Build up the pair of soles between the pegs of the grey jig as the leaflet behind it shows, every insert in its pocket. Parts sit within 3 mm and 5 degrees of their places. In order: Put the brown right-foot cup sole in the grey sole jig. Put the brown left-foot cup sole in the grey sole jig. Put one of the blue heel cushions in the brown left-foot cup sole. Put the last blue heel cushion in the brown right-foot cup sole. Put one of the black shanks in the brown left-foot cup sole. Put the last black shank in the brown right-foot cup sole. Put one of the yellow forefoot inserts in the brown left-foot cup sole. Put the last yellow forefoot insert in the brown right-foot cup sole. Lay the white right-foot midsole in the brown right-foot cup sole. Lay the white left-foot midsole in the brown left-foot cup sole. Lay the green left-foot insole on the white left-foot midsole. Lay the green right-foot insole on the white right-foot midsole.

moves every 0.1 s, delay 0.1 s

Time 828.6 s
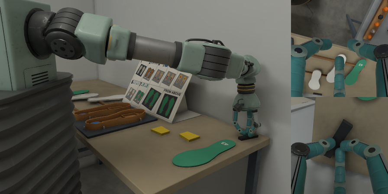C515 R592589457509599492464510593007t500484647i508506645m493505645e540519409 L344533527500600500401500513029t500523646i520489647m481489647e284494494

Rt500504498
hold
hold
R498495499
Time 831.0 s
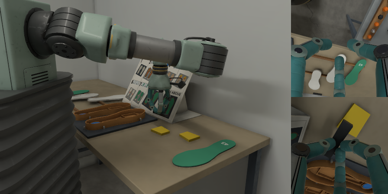C515 R506575482497600502427499431007t500484646i508506645m493505645e539519418 L344533527500600500401500513029t500523646i520489647m481489647e284494494

R432499533505446502500
R432498534506446501500
R432498535506446501500
R432498535507446501500
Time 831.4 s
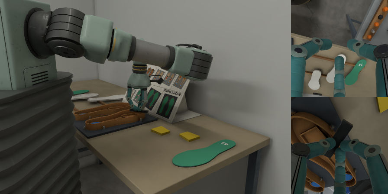C515 R485575493493600504477503403007t500484646i508506645m493505645e533524436 L344533527500600500401500513029t500523646i520489647m481489647e284494494

R433498535507447501500
R433499535508449501500
R433499535508453500500
R433501534507461500500
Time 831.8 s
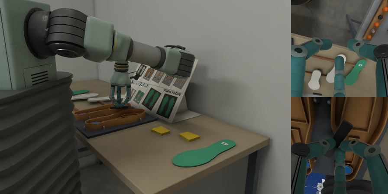C515 R464575505490599507532510406007t500484646i508506645m493505645e523525455 L343533527500600500401500513029t500523646i520489647m481489647e284494494

R436503533505470500500
R447510527504481500500
R460515521502489500500
R476514512
